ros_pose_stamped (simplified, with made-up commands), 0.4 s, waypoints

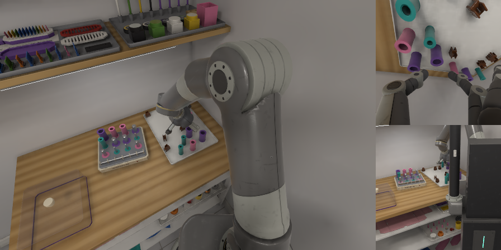R 609 169 115, 43 -26 -86, 66 75 11, 47, tips 0 -36 176, 30 124 157, 0 34 178, -30 125 157. Base. Camera 19 159 779, 66 2 -75, 3 -100 0
pose: {position: {x: 0.6093, y: 0.1692, z: 0.1146}, orientation: {x: 0.353, y: 0.898, z: -0.042, w: 0.259}}
gripper: {position: 0.0467}
thumb: {thumb_x: 0.0000, thumb_y: -0.0361, thumb_z: 0.1761}
index: {index_x: 0.0303, index_y: 0.1243, index_z: 0.1572}
middle: {middle_x: 0.0000, middle_y: 0.0338, middle_z: 0.1784}
ring: {ring_x: -0.0303, ring_y: 0.1247, ring_z: 0.1570}
base: {forward: 0.0000, left: 0.0000, turn_left: 0.000}

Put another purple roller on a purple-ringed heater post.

pose: {position: {x: 0.6100, y: 0.1684, z: 0.0808}, orientation: {x: 0.353, y: 0.898, z: -0.042, w: 0.260}}
thumb: {thumb_x: 0.0000, thumb_y: -0.0363, thumb_z: 0.1761}
index: {index_x: 0.0303, index_y: 0.1237, index_z: 0.1576}
middle: {middle_x: 0.0000, middle_y: 0.0331, middle_z: 0.1783}
ring: {ring_x: -0.0303, ring_y: 0.1241, ring_z: 0.1571}
